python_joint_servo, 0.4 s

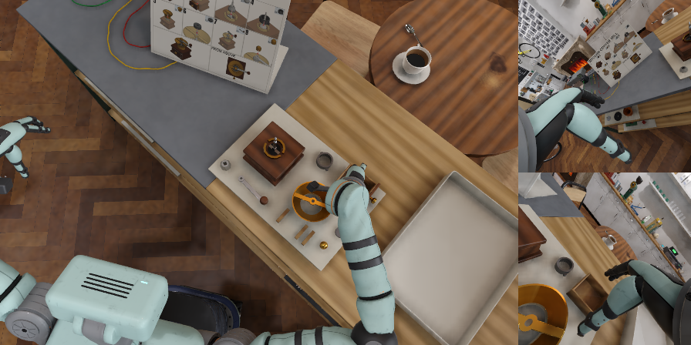R joints 122 98 -85 99 -125 92 -156, 590 -416 143, -1 1 -100, 92 -39 -1, 81, tips 13 -10 103, 18 89 104, 3 90 105. L joints 152 83 -69 95 160 -143 105, 445 246 372, 0 0 -100, -100 0 0, 81, tips 13 10 103, 18 -89 104, 3 -90 105. Torso joints 105. Base. Camera 281 -251 1073, 30 6 -95, 22 -98 0
right.servo_j([2.135, 1.707, -1.491, 1.719, -2.187, 1.606, -2.719])
right.gripper.move(0.081)
right.move_thumb(0.013, -0.010, 0.103)
right.move_index(0.018, 0.089, 0.104)
right.move_middle(0.003, 0.090, 0.105)
left.servo_j([2.660, 1.443, -1.201, 1.656, 2.787, -2.496, 1.832])
left.gripper.move(0.081)
left.move_thumb(0.013, 0.010, 0.103)
left.move_index(0.018, -0.089, 0.104)
left.move_middle(0.003, -0.090, 0.105)
torso.move(0.105)
base.move(0.000, 0.000, 0.000)

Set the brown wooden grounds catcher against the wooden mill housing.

right.servo_j([2.010, 1.698, -1.515, 1.572, -2.169, 1.443, -2.694])
left.servo_j([2.661, 1.444, -1.202, 1.657, 2.789, -2.497, 1.833])
